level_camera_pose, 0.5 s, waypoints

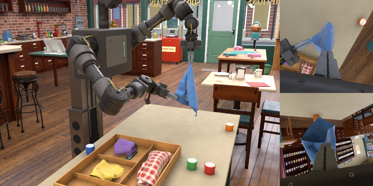R 192 432 1482, 85 44 30, -34 1 94, 2. L 278 240 1516, 1 100 -2, 96 -2 -28, 2. Base. Camera 657, 0 26 96, 100 0 0
R548608621585544530466501594002 L570560629501600498596498472002 B500500500

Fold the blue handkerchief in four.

R544605613564566540447500585000 L566566633487599500599513502000
